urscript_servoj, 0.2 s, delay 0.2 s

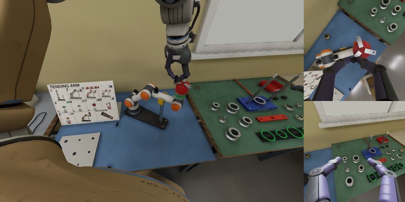R joints 140 64 -125 120 -45 -19 -139, 530 -342 447, 85 15 -51, 17 -99 0, 66, tips 0 -42 146, 0 41 147. L joints 137 4 -116 85 -63 32 -116, 460 83 421, 29 -8 -95, -33 -94 -2, 9, tips 0 12 146, 0 -14 146. Torso joints 546. Base. Head 24 47. Camera 91 30 663, 62 28 -73, 41 -91 0
servoj([2.4435, 1.1248, -2.1890, 2.0967, -0.7855, -0.3233, -2.4264]) # right
rq_move(121) # right
set_thumb([0.000, -0.042, 0.146]) # right
set_index([0.000, 0.041, 0.147]) # right
servoj([2.3945, 0.0758, -2.0252, 1.4912, -1.1047, 0.5555, -2.0221]) # left
rq_move(237) # left
set_thumb([0.000, 0.012, 0.146]) # left
set_index([0.000, -0.014, 0.146]) # left
set_torso([0.546])
set_base([0.000, 0.000, 0.0000])
set_head([0.4205, 0.8190])

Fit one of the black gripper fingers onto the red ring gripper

servoj([2.4435, 1.1235, -2.1888, 2.0969, -0.7859, -0.3237, -2.4251]) # right
servoj([2.3920, 0.0872, -2.0254, 1.5044, -1.1030, 0.5472, -2.0209]) # left
rq_move(255) # left
set_thumb([0.000, 0.004, 0.142]) # left
set_index([0.000, -0.002, 0.142]) # left
set_base([0.000, 0.000, -0.0002])
